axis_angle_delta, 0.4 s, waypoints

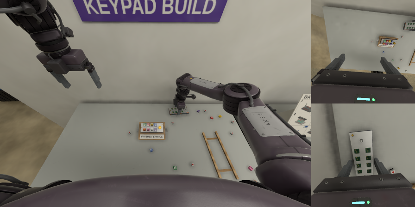R 601 -170 29, 0 0 -100, -99 -10 0, 66. L 433 276 431, 0 0 -100, 0 -100 0, 110. Base. Head 0 51. Camera 133 1 693, 62 0 -78, 0 -100 0

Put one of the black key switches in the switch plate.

right position: -1.0 -3.7 2.8; rotation: 0.21 -0.95 -0.24 0.1; gripper: 2.9
left position: -0.1 0.0 0.0; rotation: 0.22 -0.98 0.04 0.1
base: 0.0 0.0 0.0
